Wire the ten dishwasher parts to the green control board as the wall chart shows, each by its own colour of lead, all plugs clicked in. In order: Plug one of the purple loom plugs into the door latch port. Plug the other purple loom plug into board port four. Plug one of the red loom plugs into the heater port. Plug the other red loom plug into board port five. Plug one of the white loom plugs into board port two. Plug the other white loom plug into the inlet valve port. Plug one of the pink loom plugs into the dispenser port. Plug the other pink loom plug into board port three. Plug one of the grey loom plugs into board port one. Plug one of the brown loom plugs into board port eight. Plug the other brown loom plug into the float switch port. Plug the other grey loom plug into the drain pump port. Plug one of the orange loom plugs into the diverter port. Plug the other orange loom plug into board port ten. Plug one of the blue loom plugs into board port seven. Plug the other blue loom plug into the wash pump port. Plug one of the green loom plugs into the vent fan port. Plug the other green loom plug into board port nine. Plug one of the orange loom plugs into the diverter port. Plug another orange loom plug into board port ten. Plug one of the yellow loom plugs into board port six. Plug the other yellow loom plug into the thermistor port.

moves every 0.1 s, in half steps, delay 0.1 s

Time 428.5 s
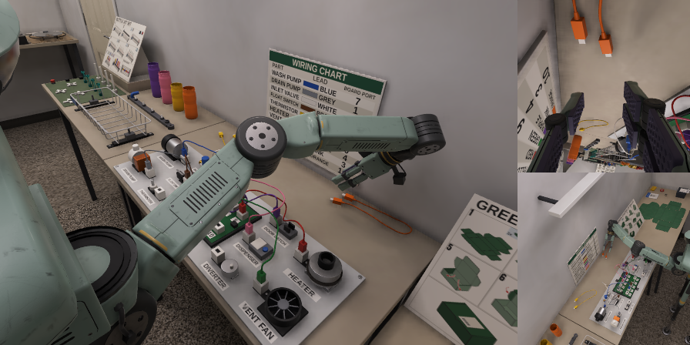C535 R557625421458578546441515421043e495576375

R506546502480528514500
R504534501486520509500
hold
hold
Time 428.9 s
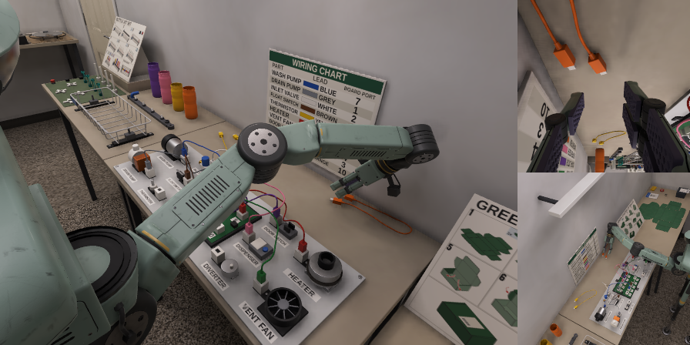C535 R558633422459580544426499432043e495580376

R500500500
hold
hold
hold
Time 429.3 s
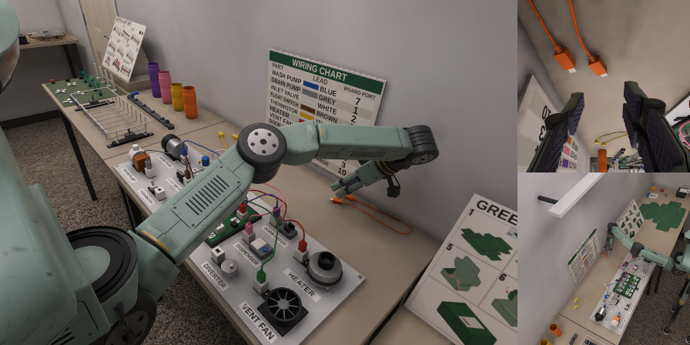C535 R558633422459580544426499433043e495580376

R498502499
hold
hold
hold
R502530507489498491494
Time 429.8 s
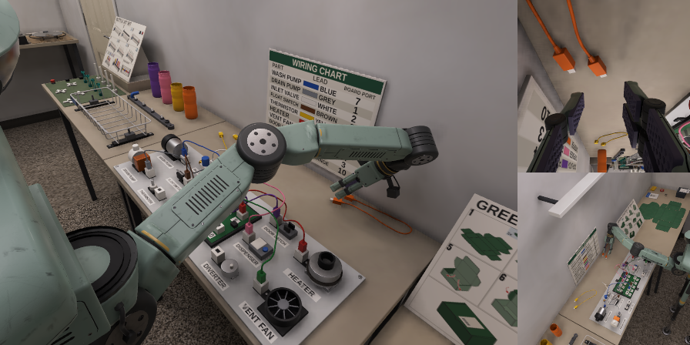C535 R558633421459580544426499433043e495580377

R504558514480498480500
R501568514482498481500
R500552506
R501530498
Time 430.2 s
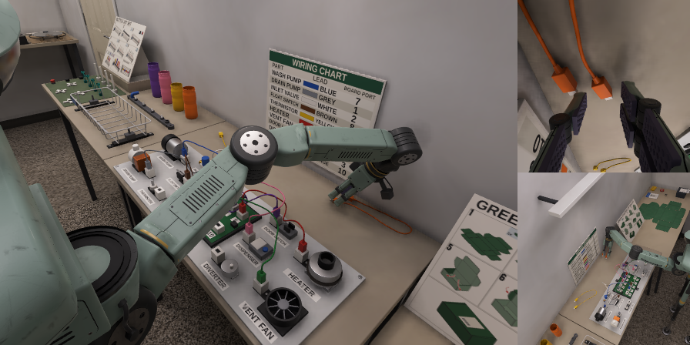C535 R559644424467588535427500432037e491585381

R500510500
R500506500
R500506500500500500463
hold
hold
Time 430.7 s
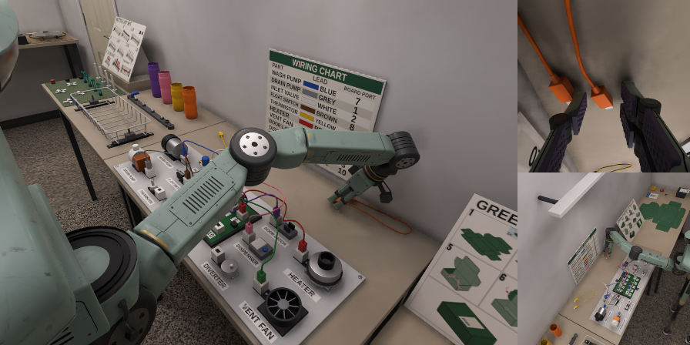C535 R559645423467588535427500432037e491585382

hold
hold
hold
hold
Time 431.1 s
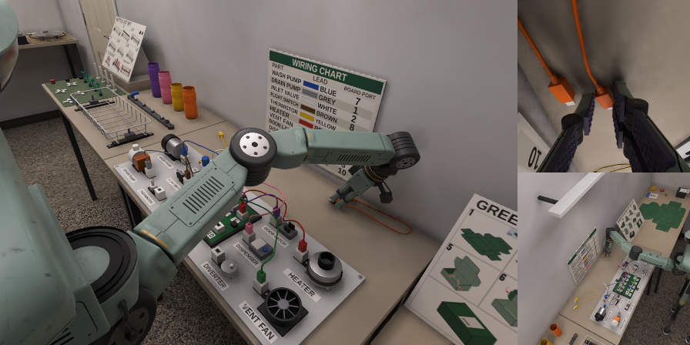C535 R559645423467588535427500432017e491585381

hold
R500500503497500497500
R499466504489500491500
R498434506482500484500
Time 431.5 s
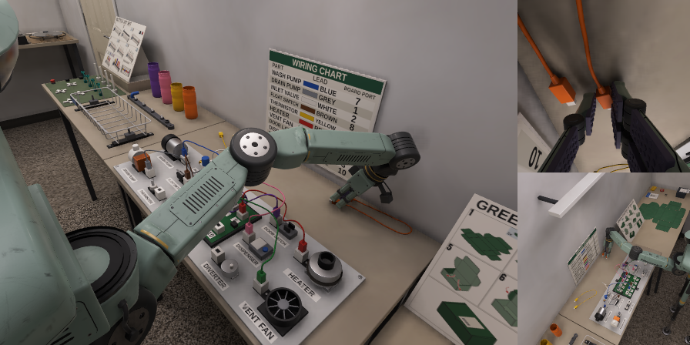C535 R559645423468588535427500432016e491585382

R496438505485500487500
R497472500
hold
hold
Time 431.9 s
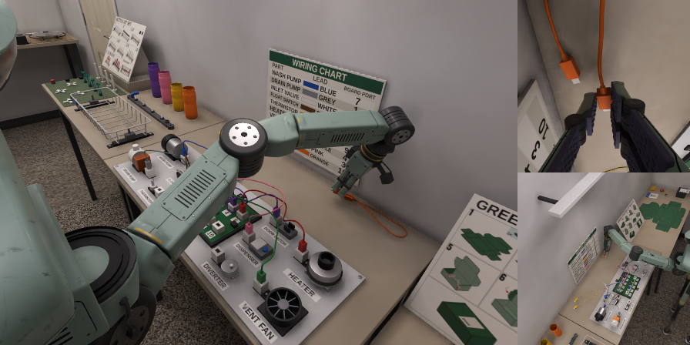C535 R558636424475593527427499432015e487581383

hold
R498482496508492488500
R497466492514482478500
R494454489517478472500
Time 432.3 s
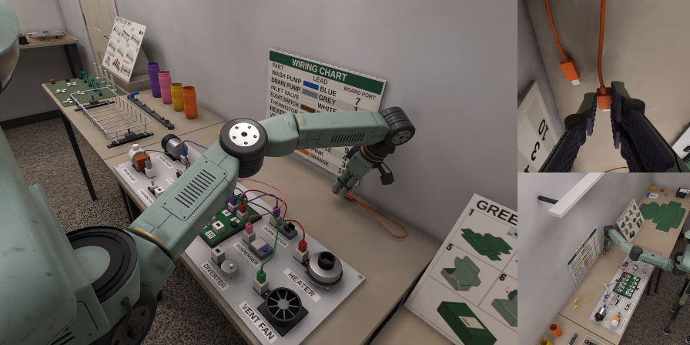C535 R558635424476593528428503431015e485580383

R493456486517476472500
R496458486515476471500e447478518
R495458488512476471500e449492519
R494460489511478470500e452504522
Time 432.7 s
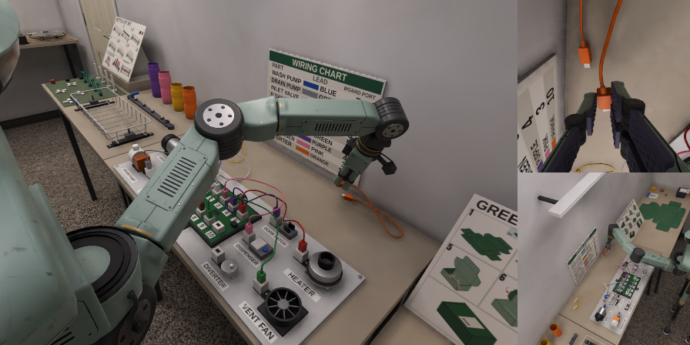C535 R557626421490592537443525422015e474572387

R495460488511478470500e456500517
R495458488511478470500e457500516
R496456489509478468500e460506515
R495458488508478467500e460508515
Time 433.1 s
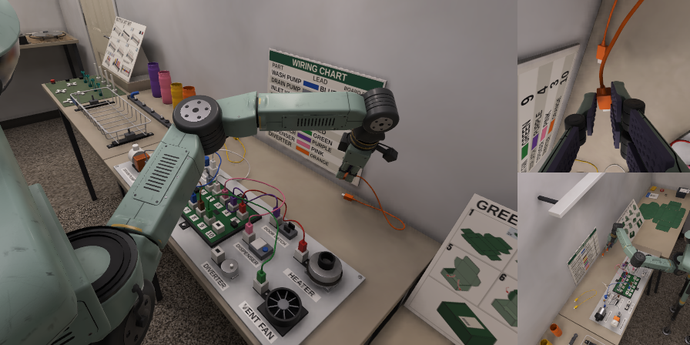C535 R556616418505589545466544417015e462573391

R495460488508478467500
R493462483506478466500e461498508
R493466478505480467500e467518513
R491472471503480466500e467526516
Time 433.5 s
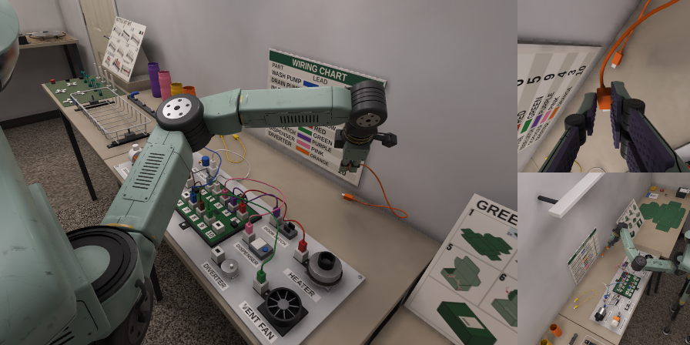C535 R555608415519583552492554416015e454574393

R491480465503482466500
R490488460502482464500
R490494460501484466500
R494500473499490477500
